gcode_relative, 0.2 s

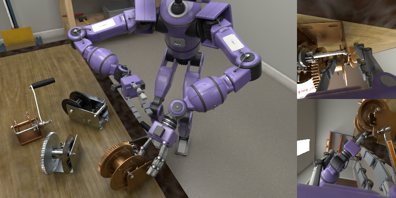R 651 -5 203, 73 69 0, 0 0 -100, 80. L 859 78 98, 81 -25 -53, 30 95 0, 60. Camera 1415 275 907, -73 -25 -64, -32 95 1

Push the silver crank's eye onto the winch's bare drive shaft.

T2 G91 G1 X-21.7 Y11.5 Z17.8 A0.1 B-0.1 C-3.1 S59.6
